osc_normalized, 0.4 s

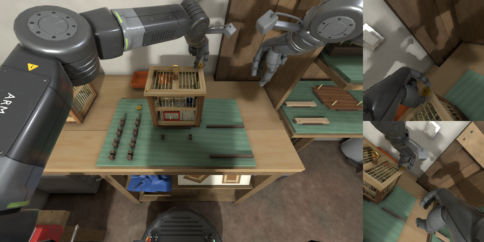R 460 -231 1128, 0 0 -100, 100 0 0, 30, tips 15 24 125, 24 69 125, 6 69 125, -10 40 66, -21 39 60. L 644 -77 1058, 4 -2 -100, -96 26 -5, 3, tips 0 -33 124, 31 -59 125, 7 -44 69, -10 -42 61, -22 -40 56. Base. Head 0 50. Camera 83 -2 1396, 62 0 -79, 0 -100 0

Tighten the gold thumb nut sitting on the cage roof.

[0.000, 0.000, 0.000, 0.000, 0.000, 0.000, 0.37, 0.000, 0.000, 0.000, 0.000, 0.000, 0.000, 0.000, 0.000, 0.000, 0.000, 0.000, 0.000, 0.000, 0.000, 0.000, 0.000, 0.000, 0.000, 0.000, 0.000, 0.000, 0.65, 0.117, 0.050, 0.001, -0.111, -0.047, 0.001, 0.000, 0.000, 0.000, 0.000, 0.000, 0.000, 0.000, 0.000, 0.000, 0.000, 0.000, 0.000, 0.000, 0.000]
